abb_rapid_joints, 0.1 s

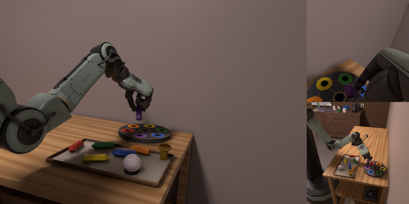R joints -8 33 95 -21 -85 60, 795 50 928, 36 24 -90, 64 -77 5, 8, tips 20 37 148, 21 73 150, 8 54 75, -13 51 68. Torso joints 547. Base. Camera 104 -469 1098, 82 54 -16, 56 -83 7
MoveAbsJ [-8.1,32.8,95.1,-21.1,-85.5,59.7], vmax, fine, tool0;
g_MoveTo 7.6;
Set_thumb [20.0,36.9,148.1];
Set_index [21.1,73.5,149.8];
Set_middle [8.3,53.9,75.4];
Set_ring [-13.4,51.2,67.7];
Set_torso [547.0];
Set_base [0.0,0.0,0.0];

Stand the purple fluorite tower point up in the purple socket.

MoveAbsJ [-6.1,28.0,100.0,-17.4,-79.4,64.8], vmax, fine, tool0;
g_MoveTo 0.0;
Set_thumb [21.7,50.1,144.1];
Set_index [23.0,61.6,146.0];
Set_middle [8.3,54.3,76.2];
Set_ring [-13.3,50.4,68.4];
Set_base [-0.2,0.0,0.0];
